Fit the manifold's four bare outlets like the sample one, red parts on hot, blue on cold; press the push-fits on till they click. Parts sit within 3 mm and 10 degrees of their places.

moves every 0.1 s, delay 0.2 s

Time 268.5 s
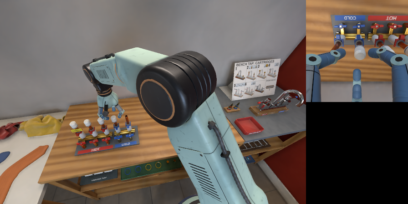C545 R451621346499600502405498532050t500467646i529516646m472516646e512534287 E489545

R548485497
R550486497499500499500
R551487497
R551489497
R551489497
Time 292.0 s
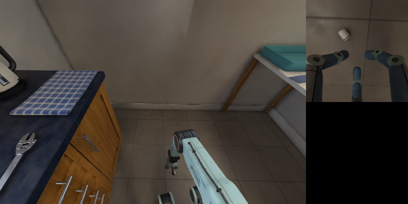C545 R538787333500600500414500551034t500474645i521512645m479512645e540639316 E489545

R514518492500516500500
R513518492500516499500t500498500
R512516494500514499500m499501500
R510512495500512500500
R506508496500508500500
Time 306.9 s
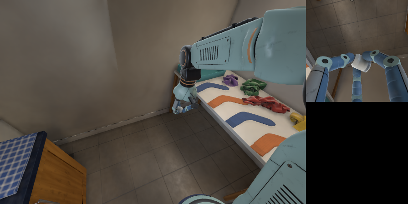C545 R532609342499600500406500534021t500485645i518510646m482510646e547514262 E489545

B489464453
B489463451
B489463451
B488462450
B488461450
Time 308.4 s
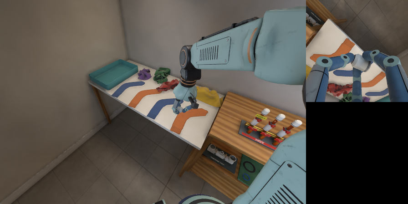C545 R532609342499600500406500534021t500485645i518510646m482510646e547514262 E489545

B488460449
B488461449
B488463451
B488462451
B489462451
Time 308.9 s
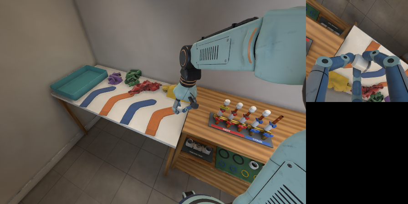C545 R532609342499600500406499534021t500485645i518510646m482510646e547514262 E489545

B489463452
Rt500504498 B489466455
B490467457
B490467457
B491468458
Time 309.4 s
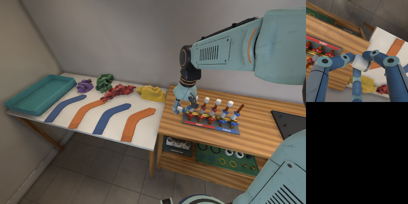C545 R532609342499600500406499534021t500485645i518510646m482510646e547514262 E489545

B491469459
B491470462
B491471463
B492473464
B493474466
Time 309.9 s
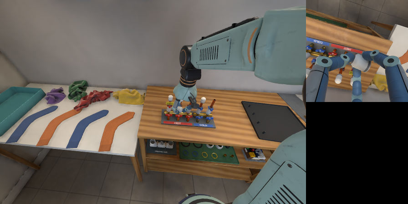C545 R532609342499600500406500534021t500485645i518510646m482510646e547514262 E489545

B493476469
B494477471
B494478472
B494480475
B495482476
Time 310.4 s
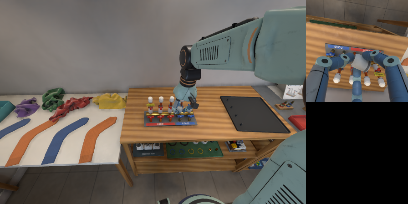C545 R532609342499600500406499534021t500485645i518510646m482510646e547514262 E489545

B496484479
B496485480
B496487483
B497489485
B497490488
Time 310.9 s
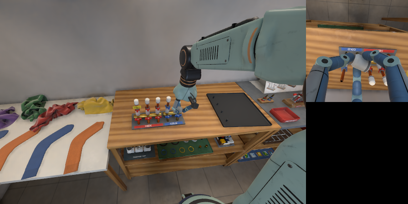C545 R532609342499600500406499534021t500485645i518510646m482510646e547514262 E489545

B498492490
B499494492
B499496495
B499498497
hold
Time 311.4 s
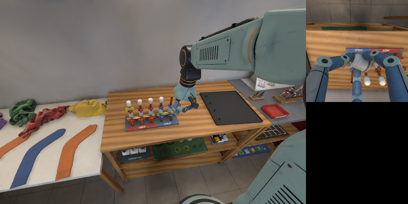C545 R532609342499600500406500534021t500485645i518510646m482510646e547514262 E489545

hold
hold
hold
hold
R500496500501501501500
R500492501502503502500
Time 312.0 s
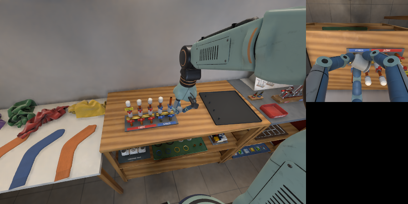C545 R532609342500600500406500534021t500485645i518510646m482510646e547514262 E489545

R500492503501507503500
R500495506499512505500
R501498508498515507500
R501500508497516508500
R500500508497516508500
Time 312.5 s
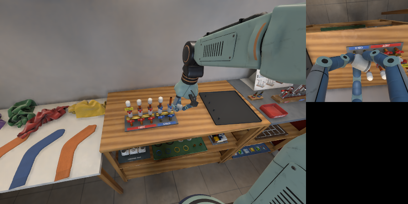C545 R532606343493600501412494546021t500485645i518510646m482510646e548514262 E489545

R500500508497516508500
R500500508496515508500
R500500508496515508500
R500501508496516509500
R501502508495516509500
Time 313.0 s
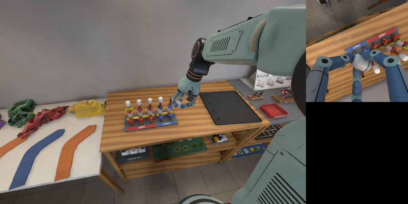C545 R532606348478598498431486571021t500485645i518510646m482510646e549516267 E489545

R501501508495515508500t500505498i475493487m524494488
R500501508495515508500t500504498i476494487m523495488
R500502508494515509500
R501502508494515509500
R501502508494515509500m523495489
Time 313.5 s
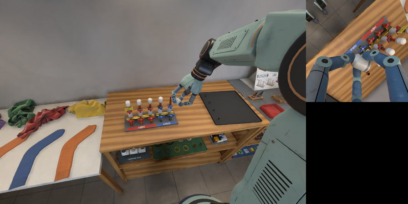C545 R531606352462593498457485589021t500485645i518510646m482510646e551517273 E489545

R500502508494515509500t500505498i475493487m524494488
R500502508493515509500i476494488m523495489
R500502508493514509500
R501502508493514509500
R501503507493514510500
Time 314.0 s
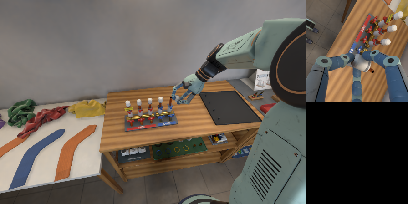C545 R531607357447585500486492599021t500485645i518510646m482510646e553520279 E489545

R500503507493514510500
R500503508492513510500
R500503508492513510500
R500503508492513510500
R500503507492513510500t500506497i474493486m525494487
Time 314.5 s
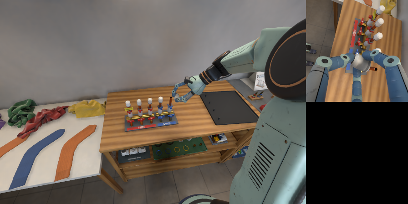C545 R531608361433574504512506599021t500485645i518510646m482510646e557522284 E489545

R500503508491513510500t500504499i476494488m523495489
R500503508491512510500t500504498
R501503508491512510500
R500503507491512511500
R500503507491512511500
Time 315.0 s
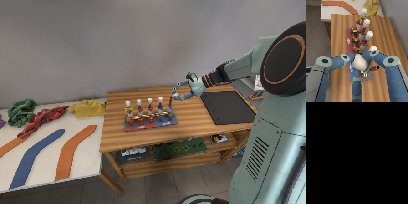C545 R530610365422561510532526591021t500485646i518510646m482510646e560525289 E489545

R500504508491511511500
R500504508491511511500
R500504508490511511500
R500504508490511511500
R500504508490511512500
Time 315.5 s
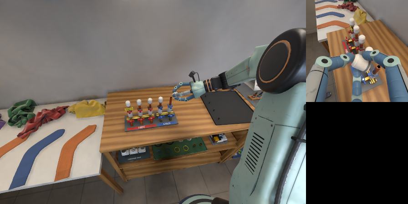C545 R530611370413547518542549576021t500485645i518510646m482510646e563529294 E489545

R500504507490511512500
R500504507490510511500
R500504508490510511500
R499504508490510512500
R499505508490510512500
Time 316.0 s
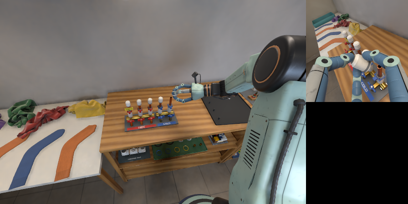C545 R530613374409532528542571556021t500485645i518510646m482510646e566533299 E489545

R499505508490510512500
R499505508490509512500
R500505508490509512500
R500505508490509512500
R499505508490509513500
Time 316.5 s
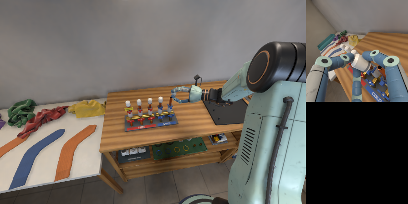C545 R529615379410518539532589533021t500485645i518510646m482510646e567537303 E489545

R499506508490509513500
R499507508490508512500
R499507509490508512500
R499507508491508511500
R499508506493506510500
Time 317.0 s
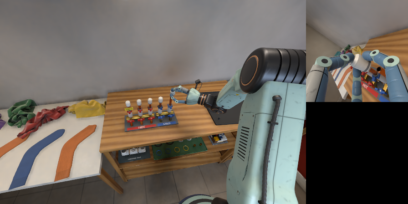C545 R529617383414507550515598513021t500485645i518510646m482510646e567541307 E489545

R500509504495504506500
R500509502497502503500
R500505500
R500502500499500500500
hold
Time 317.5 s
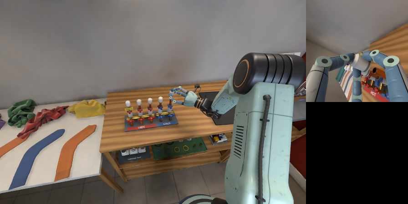C545 R529622387418501557501600500021t500485645i518510646m482510646e567545311 E489545

hold
hold
R500502499
R499505499
R499506499501500500500
R500506499
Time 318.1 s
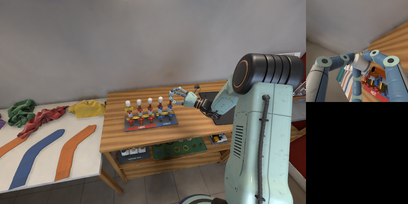C545 R529623386418502557501600499021t500485645i518510646m482510646e567546312 E489545

R500505499
R500505500
R500506500
R500506500500500499500
R500506500
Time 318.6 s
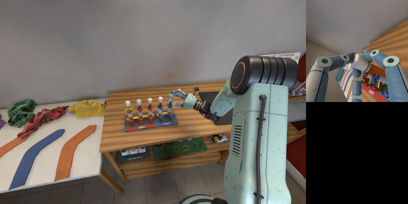C545 R529626386418501557501600500021t500485645i518510646m482510646e568548314 E489545

R500505500
R500505500
R500506500
R500506500
R500506500
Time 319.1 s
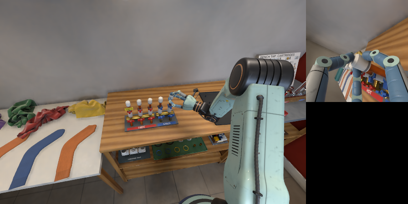C545 R529629386418502557502600500021t500485645i518510646m482510646e568550315 E489545

R500506500
R500506500
R500505500i476494487
R500505500
R500507500t500505498i475493486m524495488
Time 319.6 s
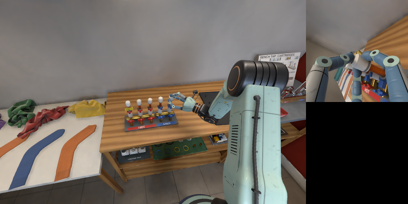C545 R529632386418502557502600500021t500485645i518510646m482510646e569552317 E489545

R500508500500500500500t500508496i473493485m526494486
R500509500t500512495i471493484m528494485
R500510500i470493483m528494484
R499511500t500520490i477491487m523491487
R499500501499500500500
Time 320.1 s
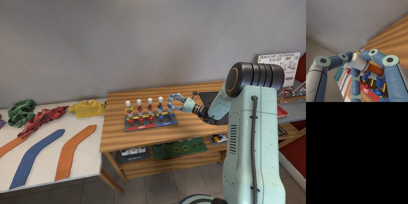C545 R529634387418500557501600502021t500481647i518506645m482505645e569554319 E489545

hold
R500501500i476492486
Rt500518491i476490486m524491486
hold
hold
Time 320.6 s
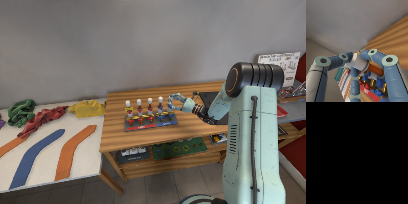C545 R529633386418500557501600501021t500482646i518505645m482505645e569554318 E489545

R499495500499500499500
R499490499
R500491499
Rt500512494i476486485m524486485
Rt500509495
Ri475486484m524485484
